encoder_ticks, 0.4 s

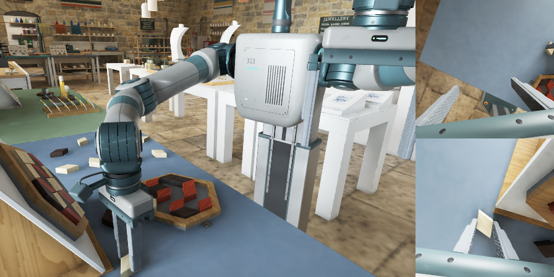R joints 77 0 -82 56 -106 89 58, 710 51 28, 0 0 -100, -5 -100 0, 38. L joints 108 63 -83 112 -74 108 -105, 507 381 315, 0 0 -100, 40 -92 0, 128. Torso joints 729. Base. Camera 956 476 458, -71 -62 -33, -66 75 2
2923,2051,1117,2691,847,3065,2711,38,3273,2770,1103,3322,1209,3274,856,128,729,0,0,2048

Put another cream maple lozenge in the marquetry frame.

2937,2059,1123,2716,857,3083,2720,35,3273,2770,1103,3323,1210,3274,856,128,729,0,0,2048
